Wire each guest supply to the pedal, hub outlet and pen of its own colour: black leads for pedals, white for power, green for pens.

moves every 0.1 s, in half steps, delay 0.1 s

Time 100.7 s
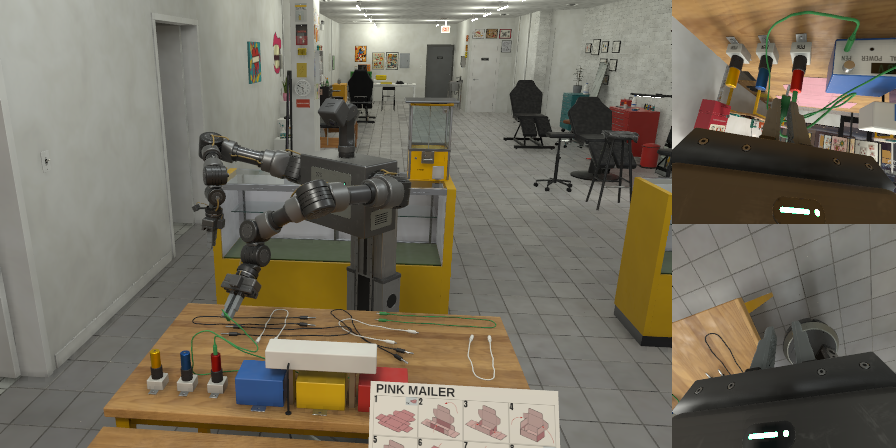C517 R378682779486599503519500598023e373590830 L420685628464564432589500454011e489602656

L430486433472522520500e521542478
L434490436472522520500e518544481
L440494440472522521500e514544487
L448508449474520520500e506550495
L458522460478518519500e501558506
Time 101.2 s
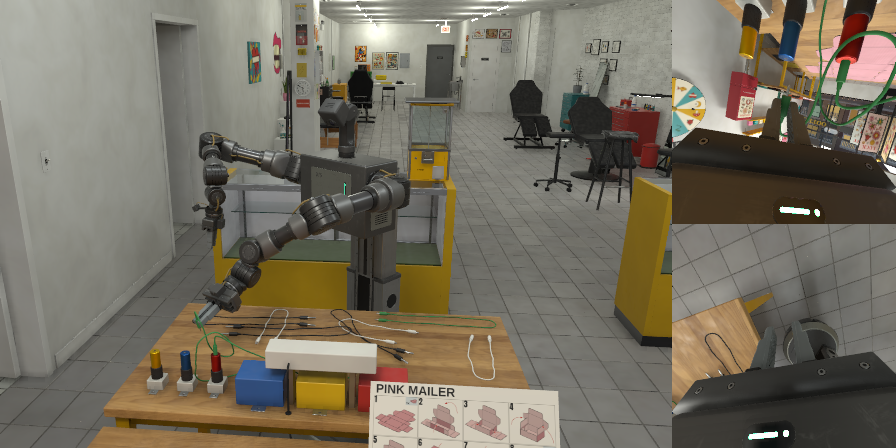C517 R378682779486599503519500598023e373590830 L402682613444539427579500439011e492613653

L468534473483516516500e498570510
L479536483486512513500e499566513
L489532490491510509500e502554510
L495520494494506507500e503538507
L498512496e504520505
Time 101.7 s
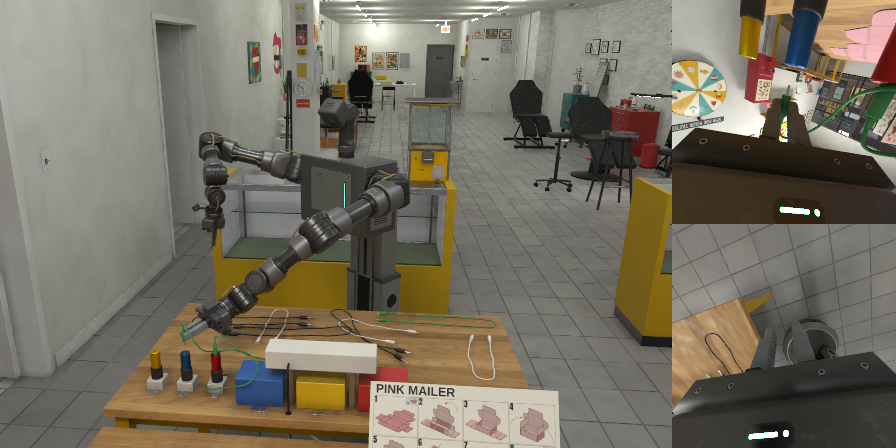C517 R378682779486599503519500598023e373590830 L394689606431520431571500429011e492629656

Le503510501
hold
hold
hold
L503508501
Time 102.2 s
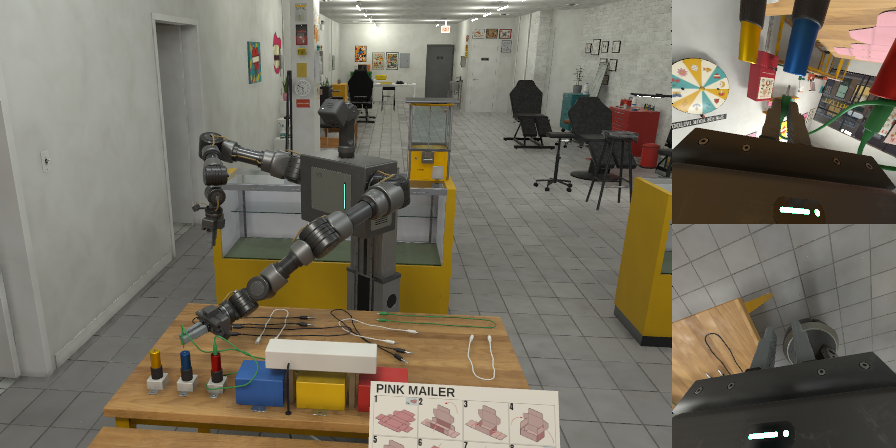C517 R378682779486599503519500598023e373590830 L394691606430519431570500429011e492631656

L504516500
L503518501e503524503
L500512500e507522501
L500510500e507518501
L502510499e505516502
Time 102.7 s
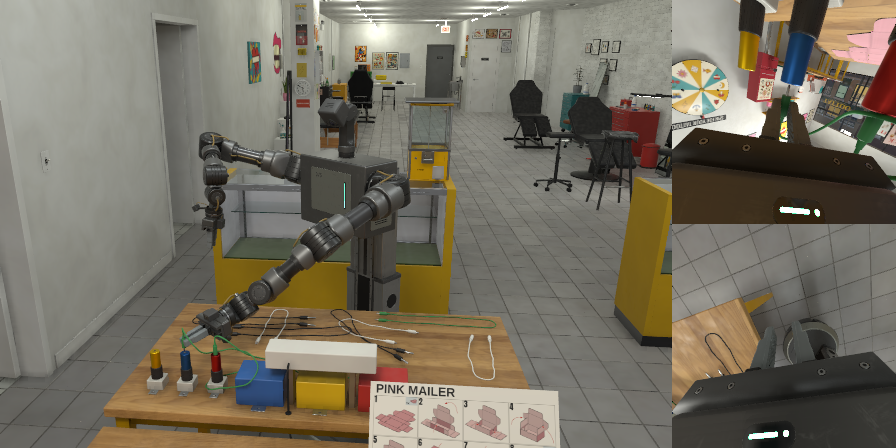C517 R378682779486599503519500598023e373590830 L395694606430519431570500429011e492634656

L502508499e505516502
L500510500e505516502
L500510500
hold
hold
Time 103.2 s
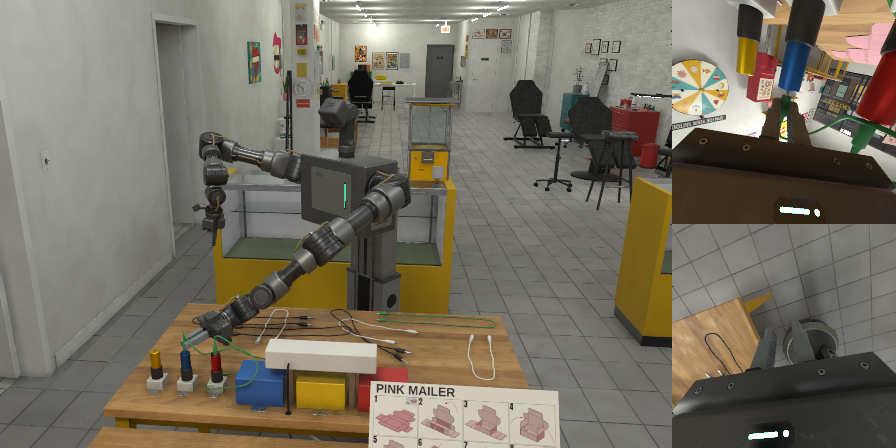C517 R378682780486599503519500598023e373590830 L395695606430519431571500429011e494638656

hold
L500510500
L500516500
L498522501e502526510
L498524501e504530509
L500524500
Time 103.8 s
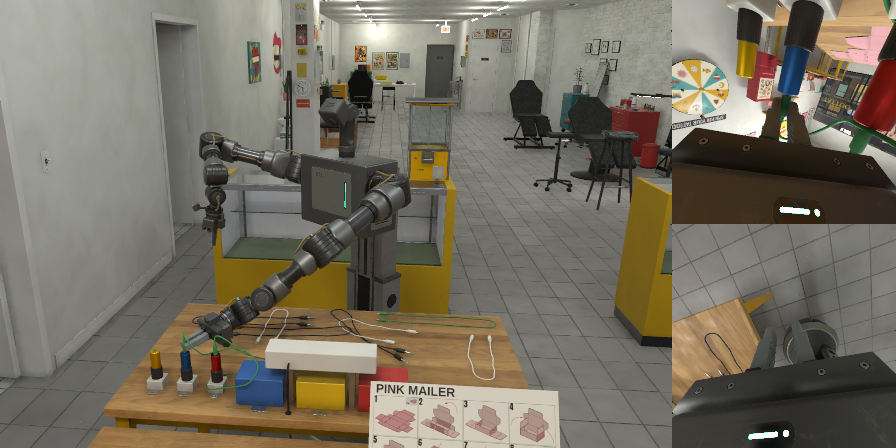C517 R379682780486599503519500598023e373590830 L395697606430518430571500429011e494640657

hold
hold
L498518501
L498522501
hold
hold
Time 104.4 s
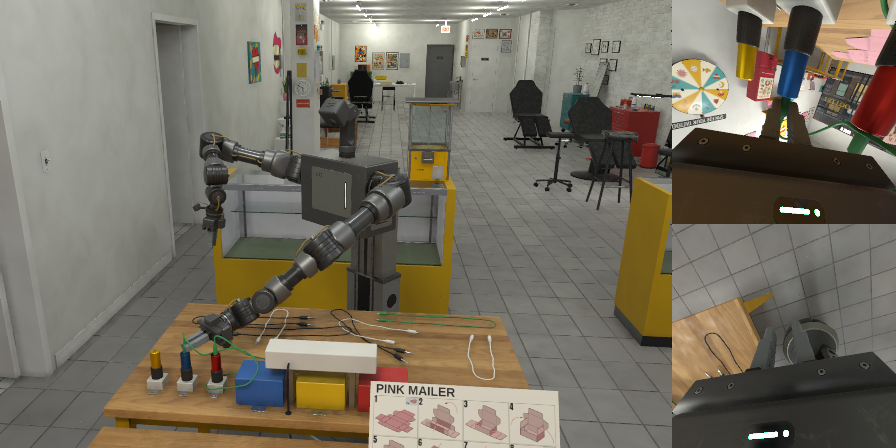C517 R379682780486599503519500598023e373590830 L395697606430517430571500429011e494643658

L498514501e510506498
L498506501e512502492
L498500501
L498496501
hold
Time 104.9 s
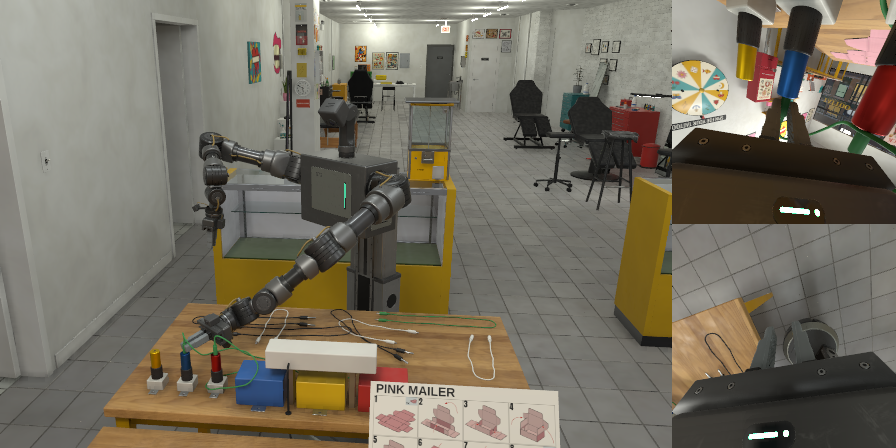C517 R378682779486599503519500598023e373590830 L395697606430518431571500429011e495643657

hold
L500496500500500500512
hold
hold
L501500502
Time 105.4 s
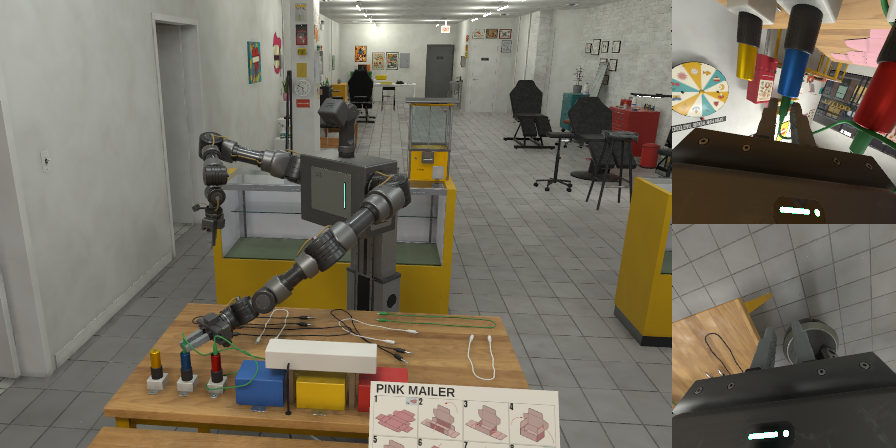C517 R378682779486599503519500598023e373590830 L395697606431519431571500429023e495642656

hold
hold
hold
hold
L504494505
L510488508
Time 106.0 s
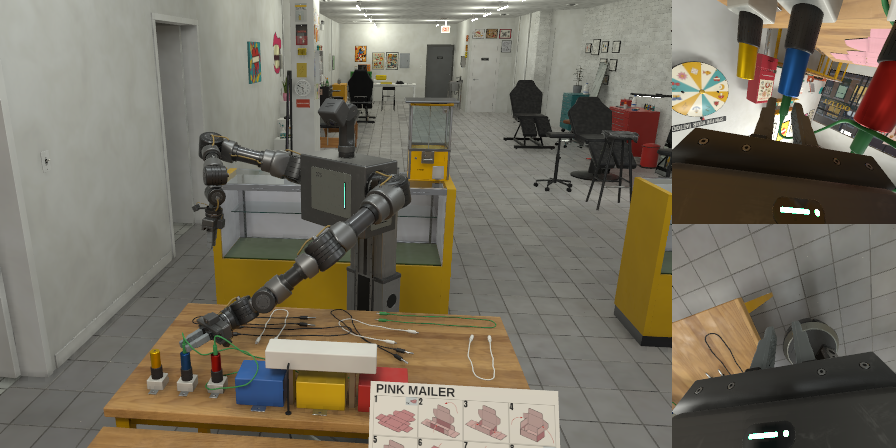C517 R378682779486599503519500598023e373590830 L395697606430519431571500429023e495642656

L518478516500502500500
L524470524500504500500
L533456533503508497500
L541450543506512493500e556438444
L547446547507520490500e576442439
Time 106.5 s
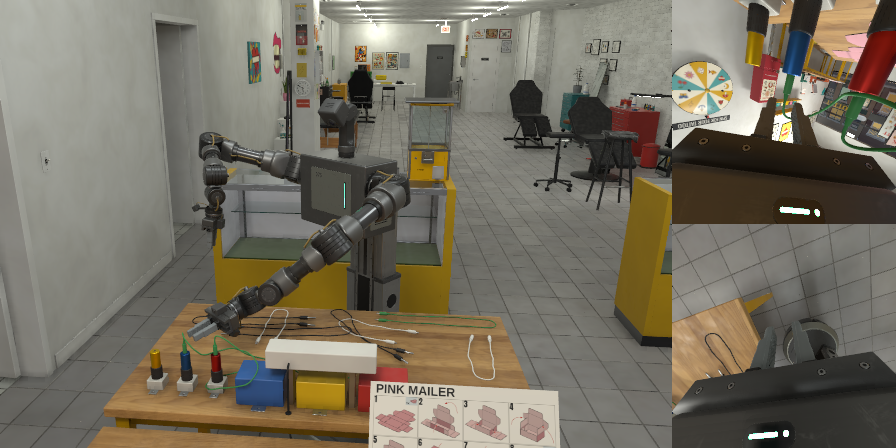C517 R378682779486599503519500598023e373590830 L401690612428521434568500427023e501634649

L548454548510526489500
L551462545511532486500e587448450
L550472543512534483500e584458458
L551482540511536482500e581454465
L552484538510538482500
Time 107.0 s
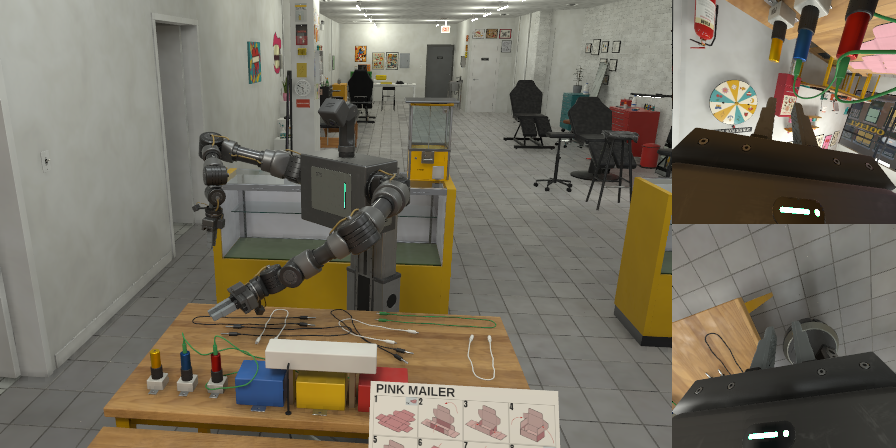C517 R378682779486599503519500598023e373590830 L414680624417537457546500411023e524618634

L554488537509538481500
L554488537508536479500e571468481
L554488537505536478500
L556488536505538478500
L558488535505538478500
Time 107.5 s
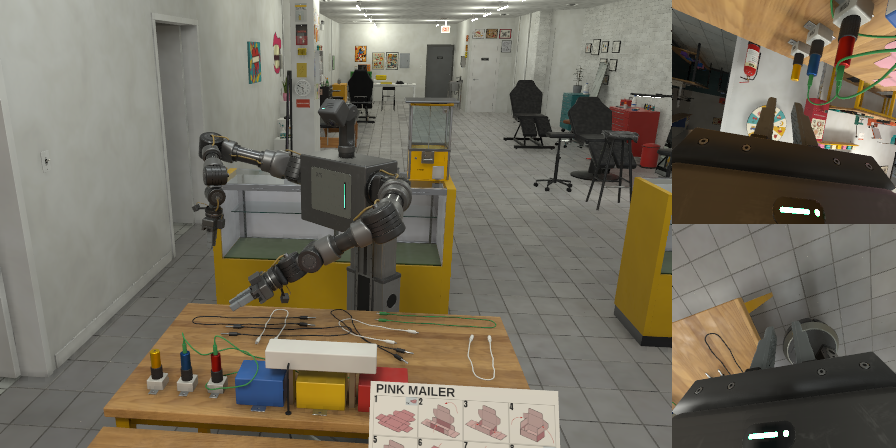C517 R378682779486599503519500598023e373590830 L427677632416551483519499402023e538611630

L559488537503538477500
L559488537501538478500
L560488534500536476500e533470500
L560488534498536477500
L560486534496536477500
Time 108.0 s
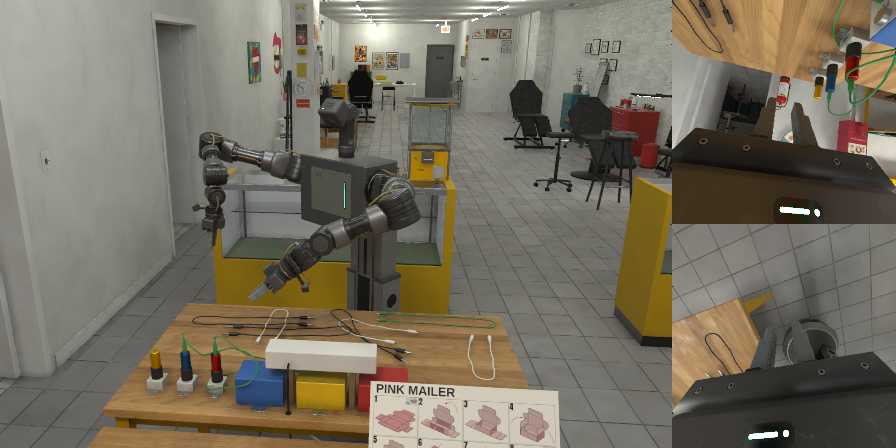C517 R378682779486599503519500598023e373590830 L443673642427568511485500401023e550599629

L561486532496536477500
L561488532495538478500
L560488530493538479500
L561490527493536479500e509474505
L561494518490536478500e504478505
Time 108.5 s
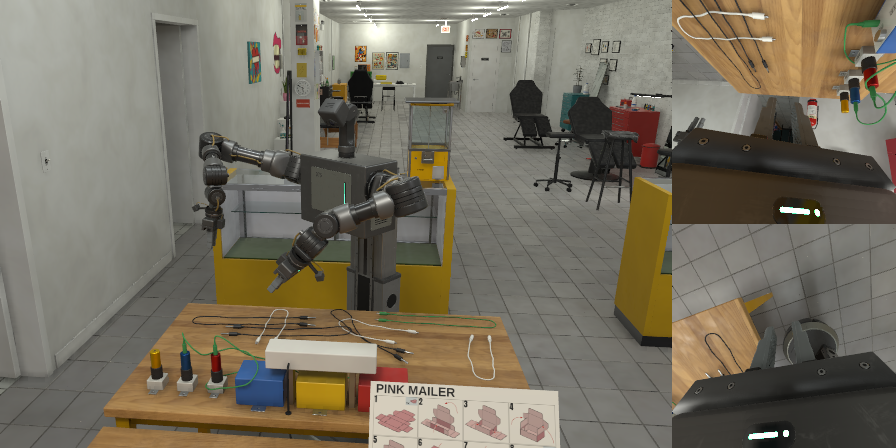C517 R378682780486599503519500598023e373590830 L458670650446580526455500411023e554591631

L561502509488536479500e496476506
L560508501489538481500e494480505
L559512495487536482500e495492502
L559514489485536482500
L558516487484536483500
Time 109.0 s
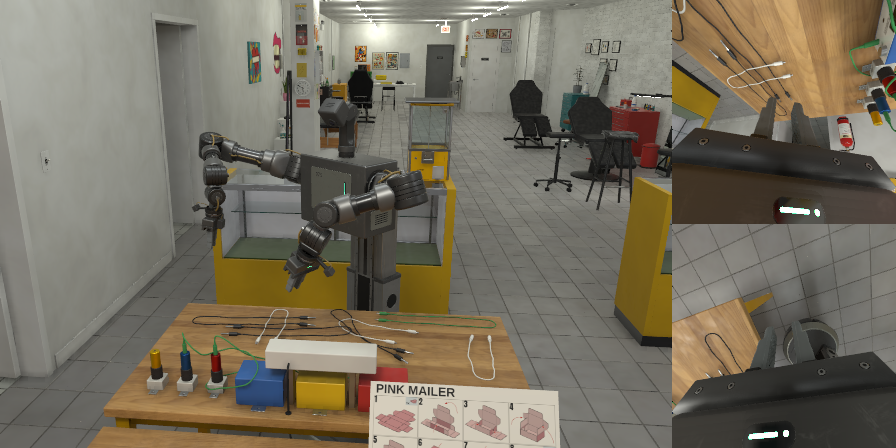C517 R378682779486599503519500598023e373590830 L471671651467589530432500427023e554587632

L558516487484536485500e493490503
L558514487483536486500e496496502
L556514488483536488500
L557514485482536489500e501494502
L555514486480536489500e506500499
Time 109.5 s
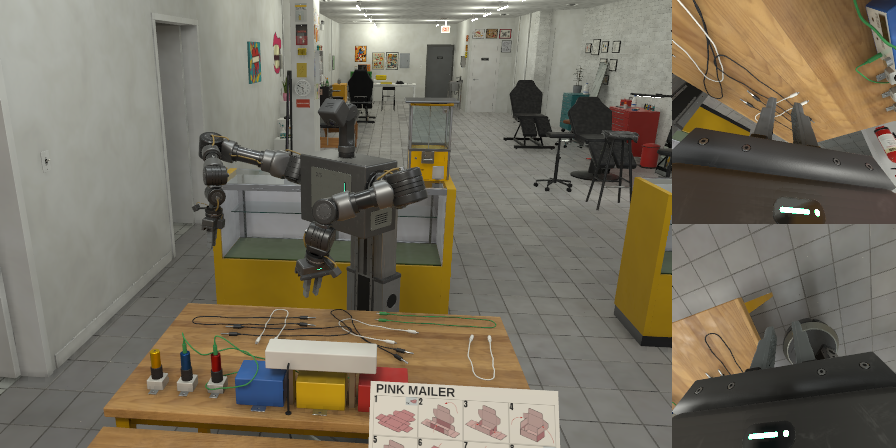C517 R378682779486599503519500598023e373590830 L486675647486596524413500452023e554585632

L555514486480536489500e508502499
L555514486479536492500e507498501
L554514484480534494500e514492502
L554512484478534495500
L554512484479536497500
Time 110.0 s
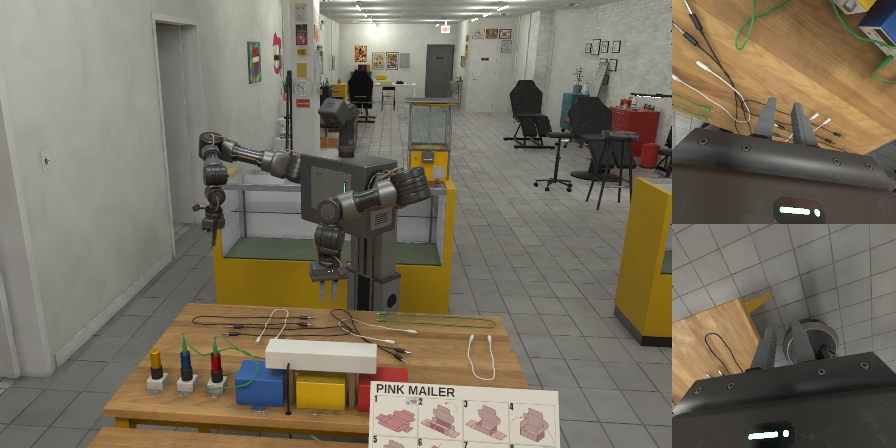C517 R378682779486599503519500598023e373590830 L501679643499600507401500483023e557584632

L552514485479536497500
L550514484479536498500
L545510484480532500500
L538508487483526501500
L527506492487520501500
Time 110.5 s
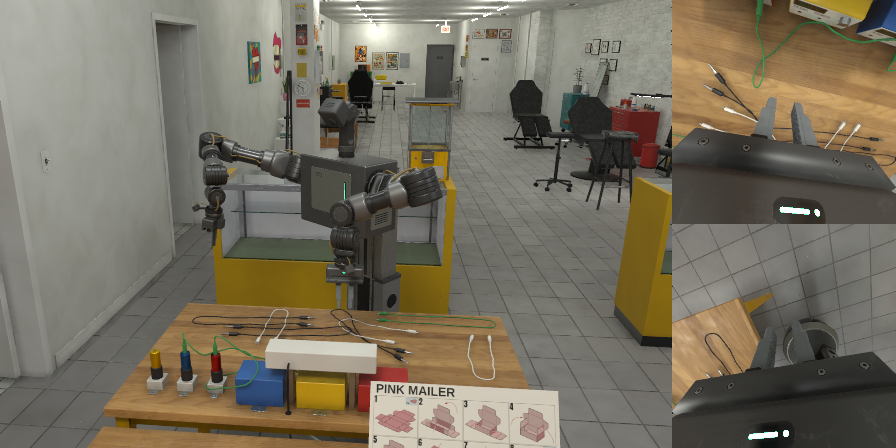C517 R378682779486599503519500598023e373590830 L512682639499600490401500512023e566586633

L518504496492514501500
L510502498
L504502498
hold
hold
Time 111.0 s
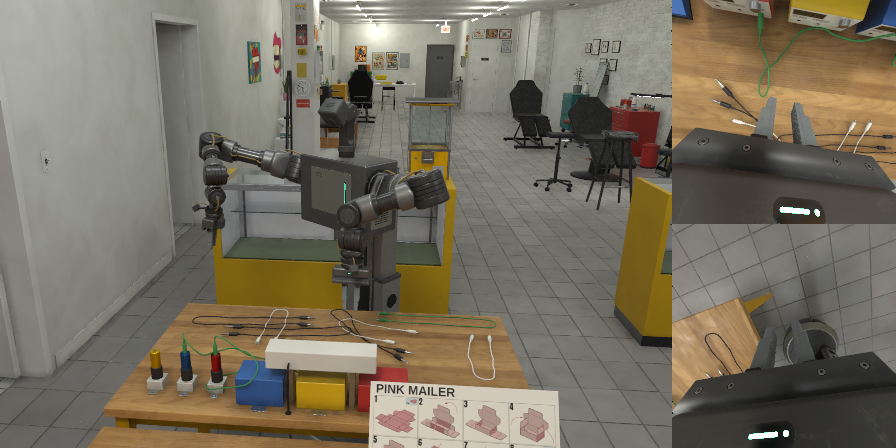C517 R378682779486599503519500598023e373590830 L515683638497599487402500518023e569587633

hold
B500500503
B500500511
B500500523
R501500497 B500500536
L504500498 B500500548
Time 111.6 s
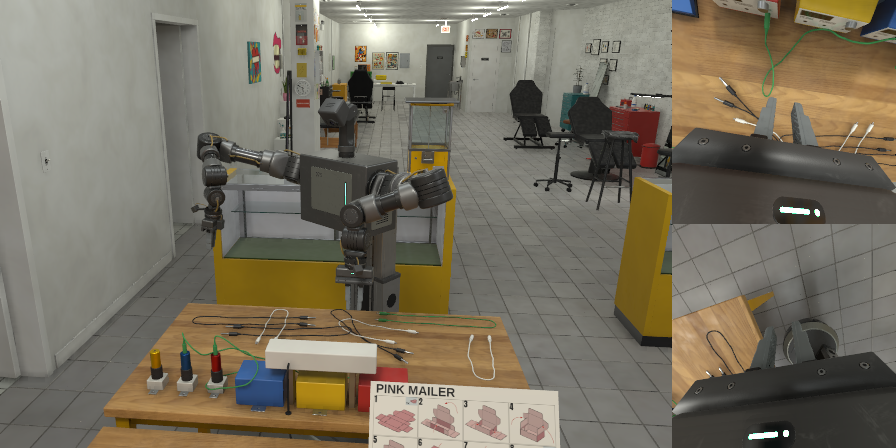C517 R378683773486599502515500599023e371590821 L521682638498599487401500514023e578587636

R503498497 L505500498 B500500558
R503498497 B500500565
L503500501 B500500571
B500500575
B500500576
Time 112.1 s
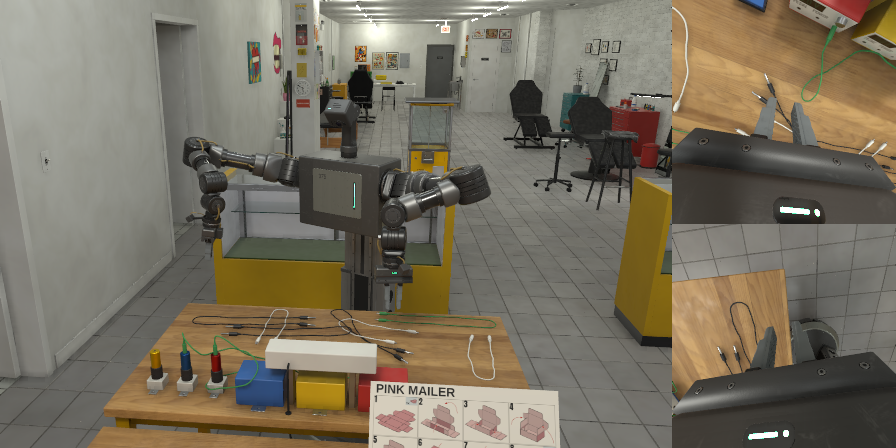C517 R385682739486599499491500600023e366590782 L556683642501599487400500490023e612587654

B500500578
B500500576
B500500571
B500500564
B500500557
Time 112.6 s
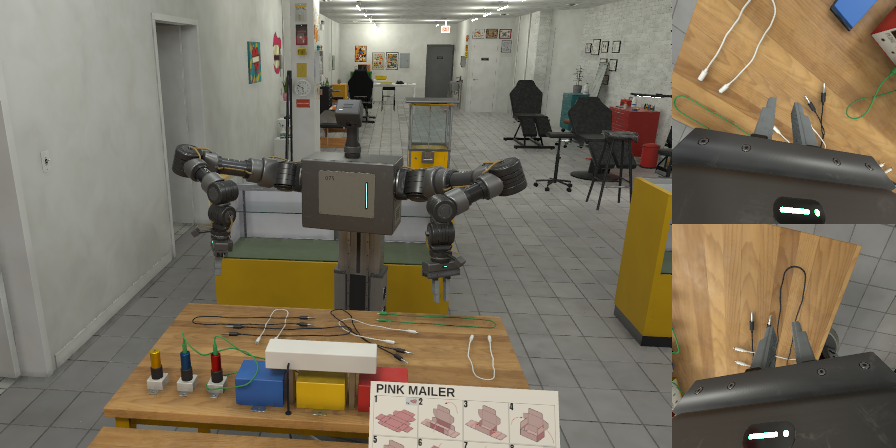C517 R400682706487599496466500594023e370590747 L590683655504599487406500465023e639587678

B500500548
B500500536
R498500501 B500500524
R496500502 L497500499 B500500512
R495500504 L495498498
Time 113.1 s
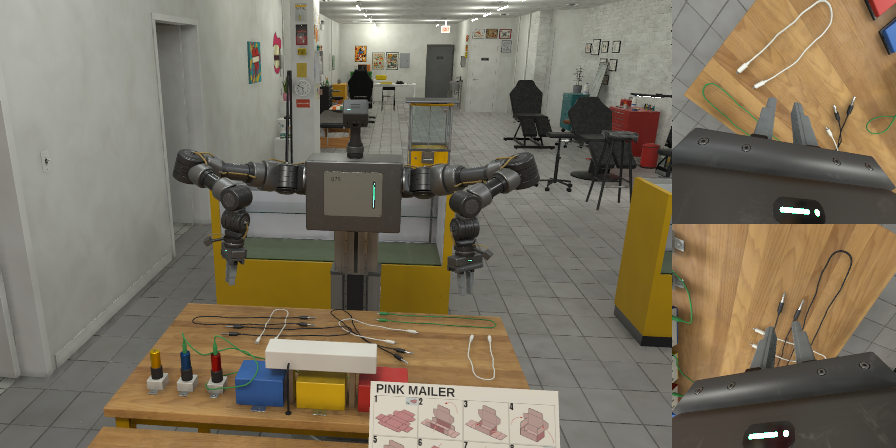C517 R415682686488599493451500587023e378590721 L611683668506599488413500450023e655587699

hold
hold
hold
hold
R501506502500504500500
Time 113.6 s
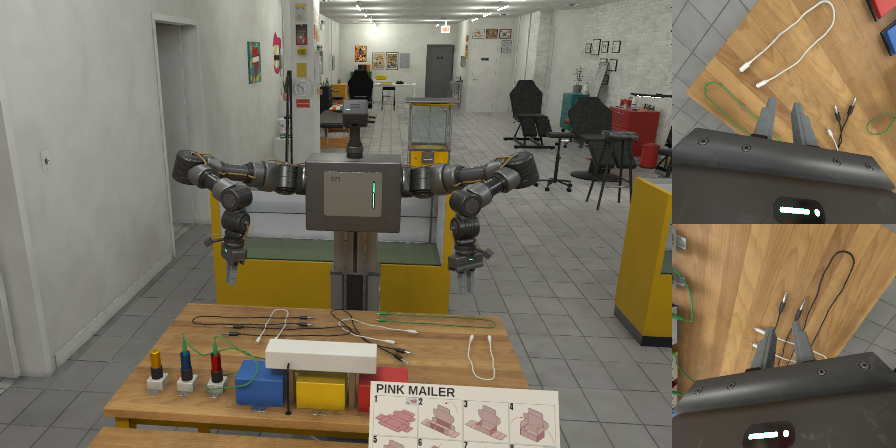C517 R414682687488599493451500587023e378590722 L610682668507599488413500450023e655587698

R500514504498508501500
R501524508499512503500
R502534510497516503500
R505546515498524505500
R504556518498530505500
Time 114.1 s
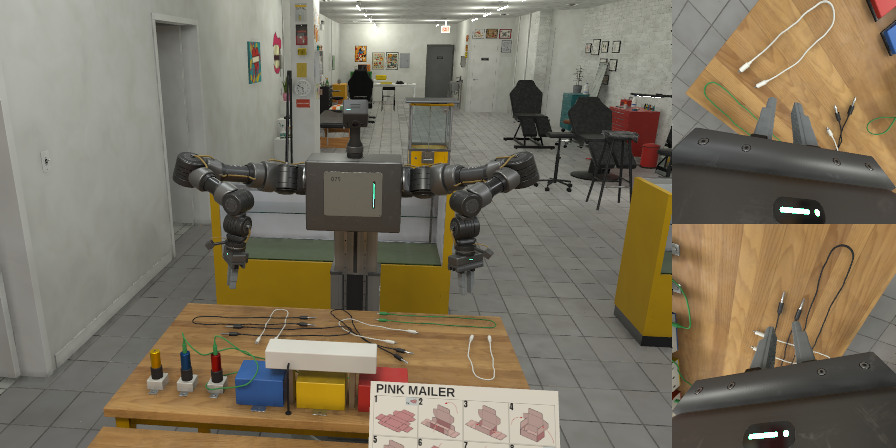C517 R415688688485599493460500592023e379594719 L610682668507599488413500450023e655587698

R505566522499536507500
R504572524497538508500
R504570524497536508500e526544460
R505564522499532507500e528540461
R504550518499528507500
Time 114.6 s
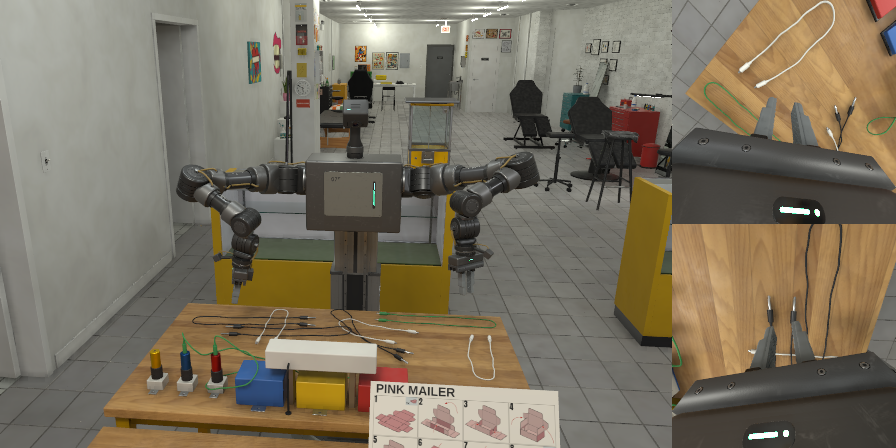C517 R416703693478598497487500599023e384602711 L610682667507599488413500450023e655587698

R503540516500522504500
R503530512499516503500
R501520508501510502500
hold
R500502500500502500500
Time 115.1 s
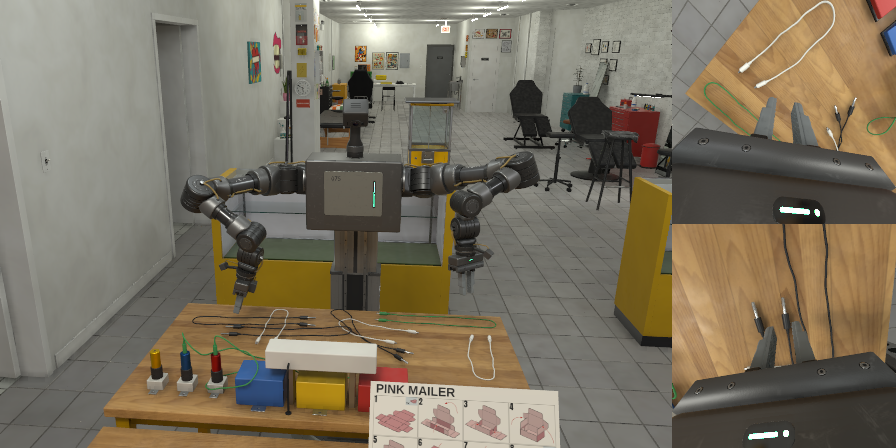C517 R417713697474597502505500600023e388610705 L610682667507599488413500450023e655586698

hold
hold
hold
R500508500499500503500
R500516500499500507500
R501530502499502513500
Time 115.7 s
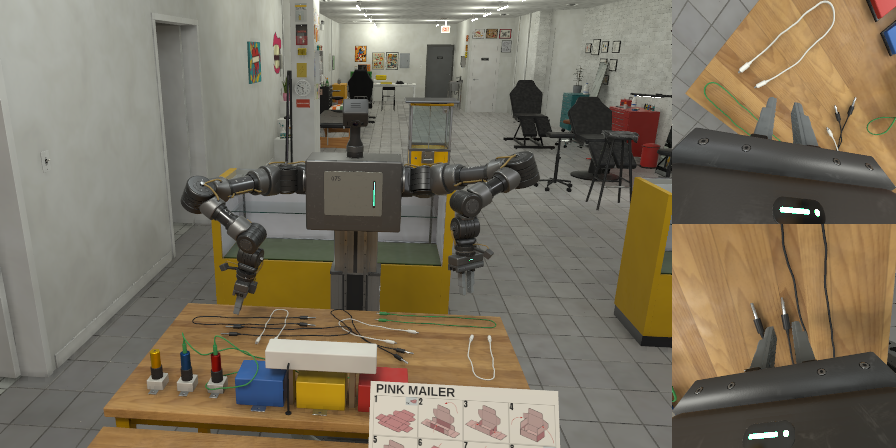C517 R417714697473596501505500600023e390611703 L610682668507599488413500450023e655586698

R503540501502502519500
R502548499502502519500
R502550499501502517500
R500542500501502513500
R500532500501502506500
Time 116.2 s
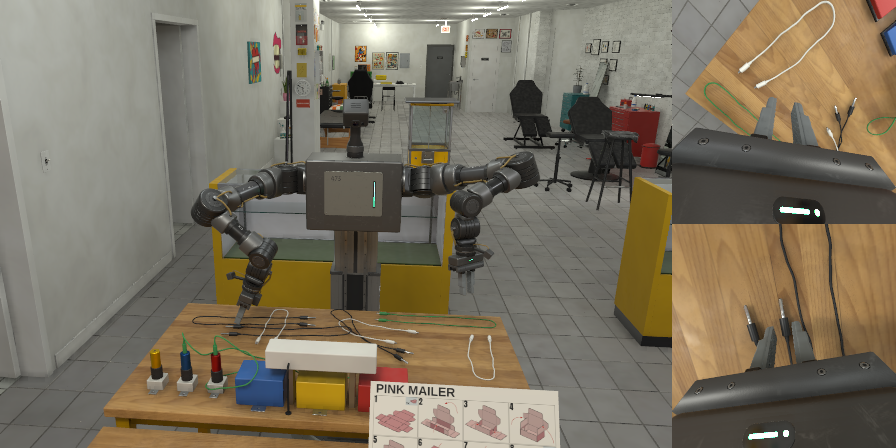C517 R417724697461592503507500600023e400620695 L610683667507599488413500450023e655586698

R498520501
R500512500
R500506500
hold
hold
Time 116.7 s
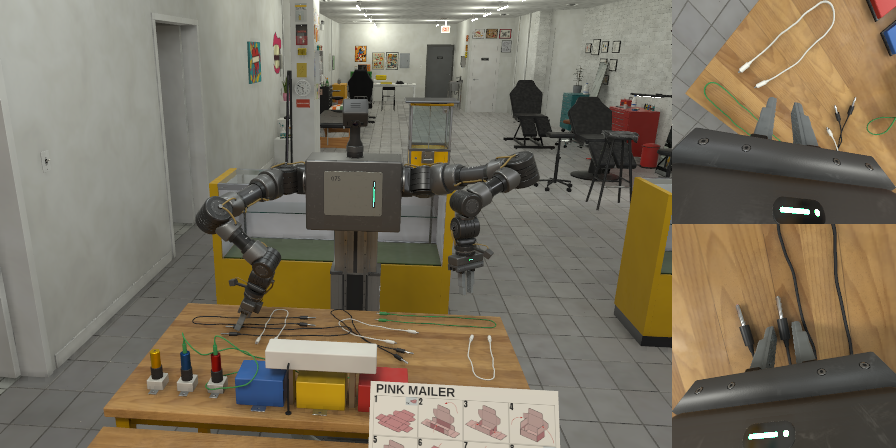C517 R417729697458591504508500600023e403624694 L610682667507599488413500450023e655586698

R500498500498500501477
hold
hold
R500500500
hold
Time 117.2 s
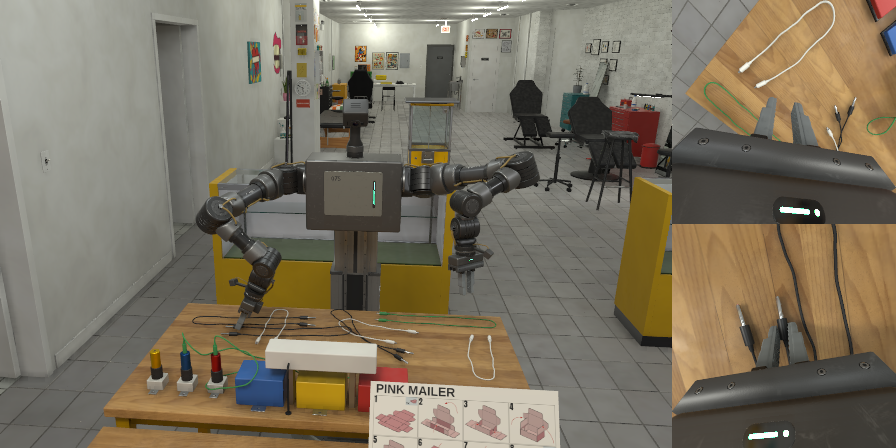C517 R417729697458591503508500600013e403624694 L610682668507599488413500450023e655586698

hold
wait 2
R500494500
R503486501
R509470500500504496500e493470499
R517458499498508490500e483460506
